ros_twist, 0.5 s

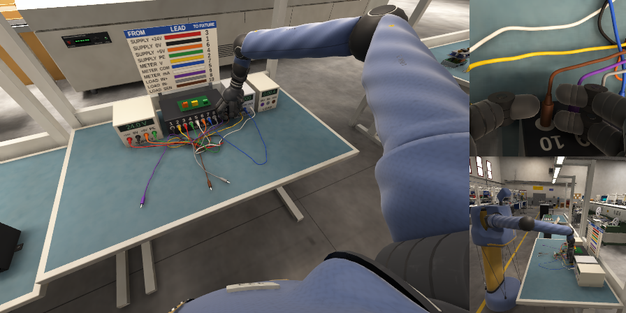R 927 -194 50, 3 26 -96, -19 95 25, 14, tips 0 -20 159, 15 17 159, -15 18 159. Base. Head -15 48. Camera 134 -26 639, 64 -17 -75, -26 -97 0

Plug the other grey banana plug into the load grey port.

twist: {linear: {x: -0.010, y: -0.005, z: 0.019}, angular: {x: 0.00, y: 0.00, z: 0.01}}
gripper: {position: 0.022}
thumb: {thumb_x: 0.000, thumb_y: 0.002, thumb_z: -0.003}
index: {index_x: 0.000, index_y: 0.000, index_z: 0.000}
middle: {middle_x: 0.000, middle_y: 0.000, middle_z: 0.001}
cmd_vel: {linear: {x: 0.000, y: 0.000}, angular: {z: 0.000}}
head: {pan: 0.00, tilt: 0.00}
